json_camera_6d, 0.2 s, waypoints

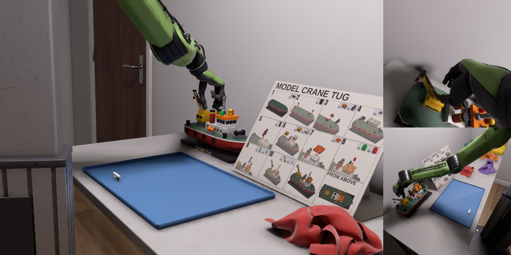R 68 -79 1521, -2 98 22, 88 -9 47, 27, tips 15 26 124, 24 67 125, 6 68 126, -10 40 66. Base. Camera 397, 2 -98 -22
{"arm": {"position": [0.068, -0.079, 1.521], "rotation": [-0.481, -0.197, 0.854, 0.877, -0.089, 0.473], "gripper": 0.027, "thumb": [0.015, 0.026, 0.124], "index": [0.024, 0.067, 0.125], "middle": [0.006, 0.068, 0.126], "ring": [-0.010, 0.040, 0.066]}, "base": [0.000, 0.000, 0.000]}

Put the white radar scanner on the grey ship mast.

{"arm": {"position": [0.069, -0.079, 1.522], "rotation": [-0.481, -0.198, 0.854, 0.877, -0.088, 0.473], "gripper": 0.027, "thumb": [0.015, 0.026, 0.124], "index": [0.024, 0.067, 0.125], "middle": [0.006, 0.068, 0.126], "ring": [-0.010, 0.040, 0.065]}, "base": [0.000, 0.000, 0.000]}
